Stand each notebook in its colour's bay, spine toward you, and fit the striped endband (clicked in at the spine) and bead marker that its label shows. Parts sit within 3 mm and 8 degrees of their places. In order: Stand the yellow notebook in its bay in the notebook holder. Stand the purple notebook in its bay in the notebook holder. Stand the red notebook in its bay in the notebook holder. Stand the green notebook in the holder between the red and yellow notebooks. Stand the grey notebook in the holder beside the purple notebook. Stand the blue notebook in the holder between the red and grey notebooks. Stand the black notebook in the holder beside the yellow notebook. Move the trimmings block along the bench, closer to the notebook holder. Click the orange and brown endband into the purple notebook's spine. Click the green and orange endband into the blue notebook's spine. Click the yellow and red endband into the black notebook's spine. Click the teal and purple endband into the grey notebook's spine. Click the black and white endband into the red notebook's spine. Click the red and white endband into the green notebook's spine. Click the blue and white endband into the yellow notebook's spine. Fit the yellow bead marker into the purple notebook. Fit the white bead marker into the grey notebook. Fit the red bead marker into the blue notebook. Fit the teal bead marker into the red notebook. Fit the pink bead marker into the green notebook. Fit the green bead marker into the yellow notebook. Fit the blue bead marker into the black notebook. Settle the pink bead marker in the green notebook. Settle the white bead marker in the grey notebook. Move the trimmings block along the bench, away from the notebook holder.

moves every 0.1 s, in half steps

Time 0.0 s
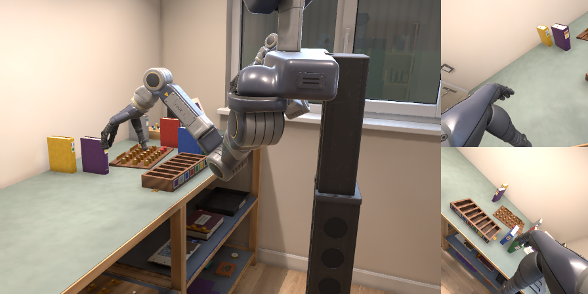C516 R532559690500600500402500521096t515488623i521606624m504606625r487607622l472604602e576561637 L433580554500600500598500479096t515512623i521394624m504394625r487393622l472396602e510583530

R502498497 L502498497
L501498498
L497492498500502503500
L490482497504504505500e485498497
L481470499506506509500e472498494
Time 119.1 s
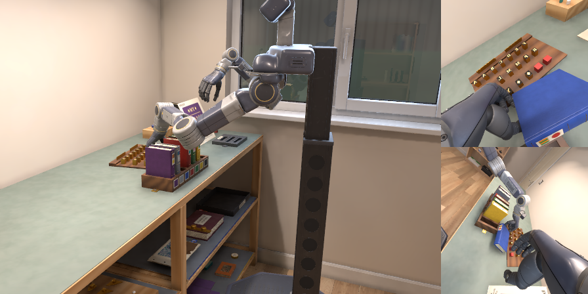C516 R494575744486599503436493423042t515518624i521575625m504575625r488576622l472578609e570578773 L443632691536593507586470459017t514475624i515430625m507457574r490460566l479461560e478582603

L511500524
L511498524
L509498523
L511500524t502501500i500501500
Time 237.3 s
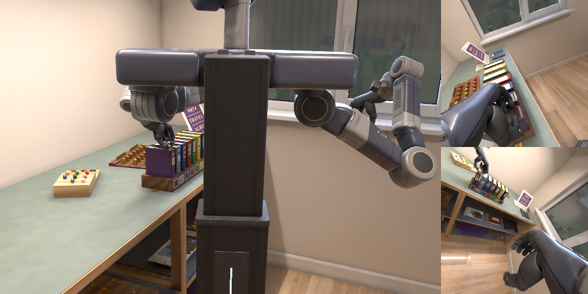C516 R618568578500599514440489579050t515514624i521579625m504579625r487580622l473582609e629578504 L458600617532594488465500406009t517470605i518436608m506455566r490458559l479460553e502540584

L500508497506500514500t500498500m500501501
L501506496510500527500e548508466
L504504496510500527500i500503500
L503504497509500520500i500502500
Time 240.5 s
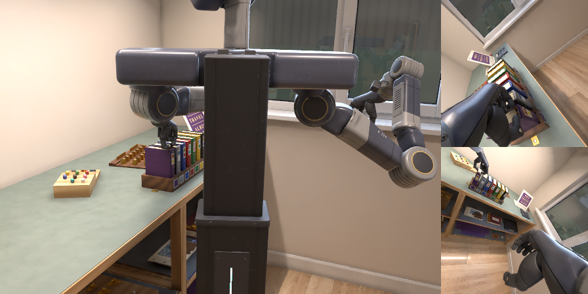C516 R618568578500599514440489579050t515514624i521579625m504579625r487580622l473582609e629578503 L458600617500600500464500407009t517471607i517437609m506456569r491460561l479461555e516545571

L497514497
L499518496i504518489m500500497r499500497l500499498
L499518496
L499518496m500500497r500499498l500499498
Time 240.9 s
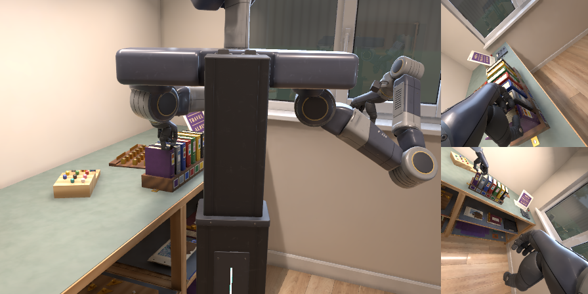C516 R618568578500599514440489579050t515514624i521579625m504579625r487580622l473582609e629578504 L458602618500600501464501407009t517470606i518436608m506456565r490460558l479460553e516545571

hold
hold
L493502496496492501500t502487494i503514493m500499499l500499499
L484490499497482503500t501495498i501505498m500499500l500499500
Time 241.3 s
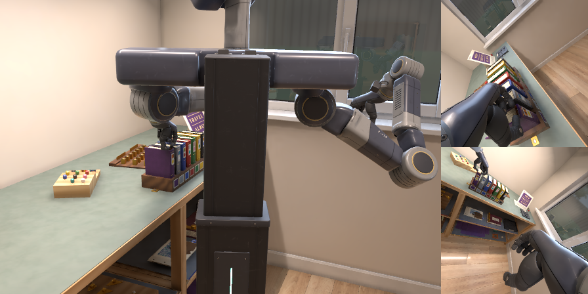C516 R618568578500599514440489579050t515514624i521579625m504579625r487580622l473582609e629578504 L458602618500600500466500406009t517470606i518437608m506456563r491459557l479459552e516545571

L466488503499474504500t500501500i500499500m500500501l500500501
L448492505499468504500t500502499i499498500l500501501e489494511
L441496506497466503500t499504500i499495500m500501502r500501502l500501501e487496516
L442498508496464504500i499496500m500501505l500500503e487500513
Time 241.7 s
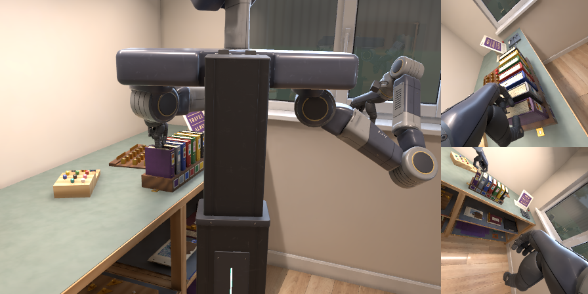C516 R618568578500599514440489579050t515514624i521579625m504579625r487580622l473582609e629578504 L449600619498600498487498401011t517472606i518435607m506456565r491459557l478460552e515544573

L445498508497464506500m500500506r500501506l500500503e492504509
L448498508497464506500m500500506r500500504l500501503e492502509
L448498508497464506500m500500505l500500502e490500510
L448498508497464506500m500500504r500500502
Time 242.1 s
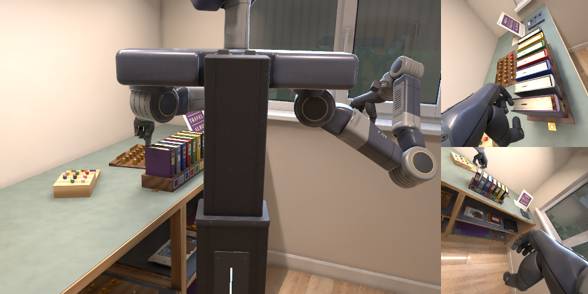C516 R618568578500599514440489579050t515514624i521579625m504579625r487580622l473582609e629578504 L437600621495600494515495401013t517473606i517433607m506457572r491460562l478460556e512544575

L448498508497466506500l501500502
L448498508497466506500r499500503l501501503
L449498509499464504500
L451500508499464504500e485504513
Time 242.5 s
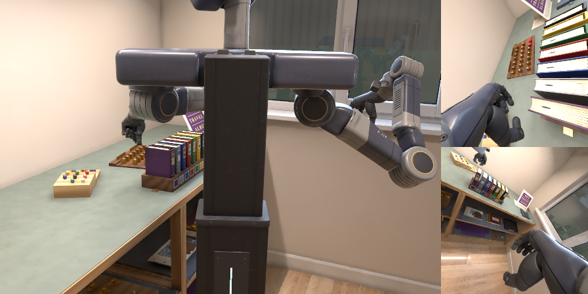C516 R618568578500599514440489579050t515514624i521579625m504579625r487580622l473582609e629578504 L426600623494599490541494409013t517473606i517433607m506457574r490460565l479461559e509546578

L449500506497464506500r500500501e485506513
L449498506497464506500e479506516
L449498509497464506500
L449498509499464504500
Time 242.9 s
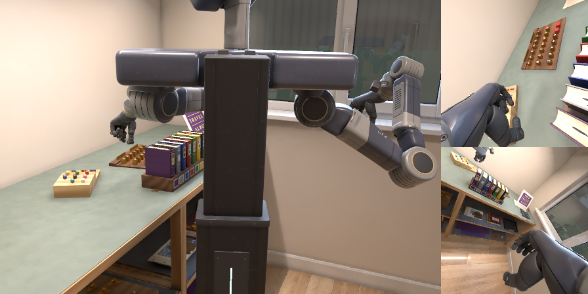C516 R618568578500599514440489579050t515514624i521579625m504579625r487580622l473582609e629578503 L415599625493599486565494424013t517473606i517433607m506457574r490460566l479461559e504547582

L449500506499466504500
L449500506497466506500
L448498508497464506500e465516519
L448498508499464504500e461510520
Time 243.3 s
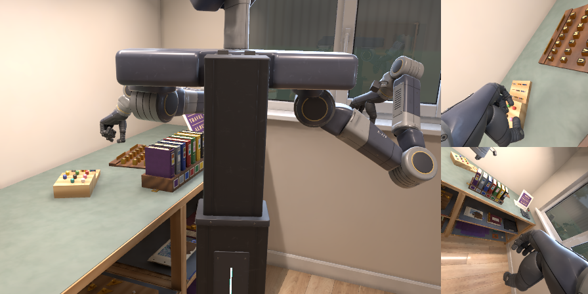C516 R618568578500599514440489579050t515514624i521579625m504579625r487580622l473582609e629578504 L404599627494598482583495444013t517473606i517433607m506457574r490460566l479461559e497551586

L448500508499464504500
L446500509497464506500
L444498509497464503500
L442498508497464503500
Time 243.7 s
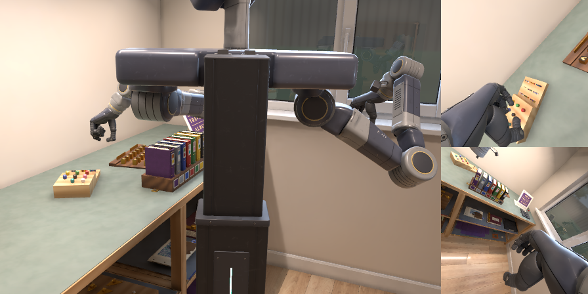C516 R618568578500599514440489579050t515514624i521579625m504579625r487580622l473582609e629578503 L393599629496598479595497468013t517473606i517433607m506457574r490460566l479461559e486554591

L443498506499466504500
L448500508499468504500e438500515
L458500506499474504500
L468498505500482503500
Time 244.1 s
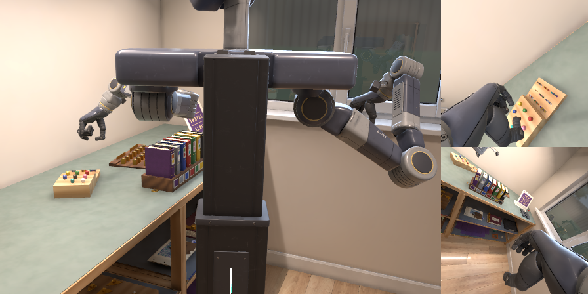C516 R618568578500599514440489579050t515514624i521579625m504579625r487580622l473582609e629578503 L382599631499597476600499492013t517473606i517433607m506457574r490460566l479461559e472554594

L483498500
L494498497500498500500
hold
hold
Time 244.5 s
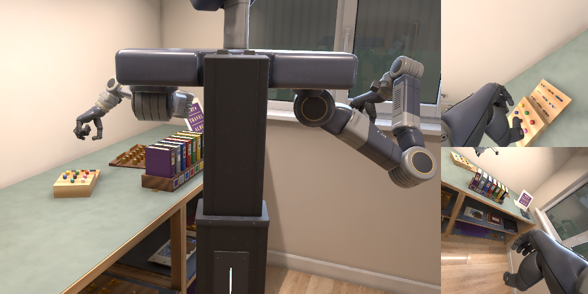C516 R618568578500599514440489579050t515514624i521579625m504579625r487580622l473582609e629578503 L380599631499597476600500496013t517473606i517433607m506457574r490460566l479461559e469554594

hold
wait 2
L501502499
hold
hold
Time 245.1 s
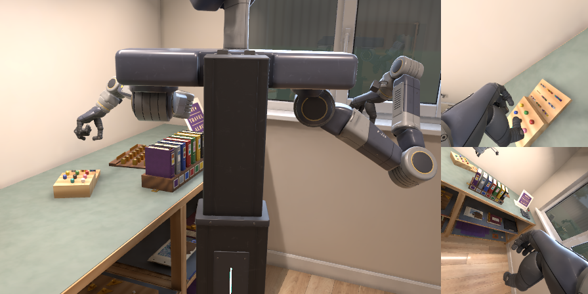C516 R618568578500599514440489579050t515514624i521579625m504579625r487580622l473582609e629578503 L380599631499597476600500496013t517473606i517433607m506457574r490460566l479461559e469555594

hold
B504498504
B514493515
B527488530
B537484541
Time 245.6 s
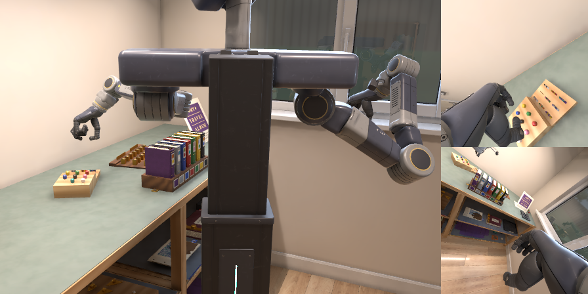C516 R617567587500599514437489577050t515514624i521579625m504579625r487580622l473582609e631578515 L376599629500597476600500500013t517473606i517433607m506457574r490460566l479461559e468555598

B541483544
B536485539
B525489528
B510495512
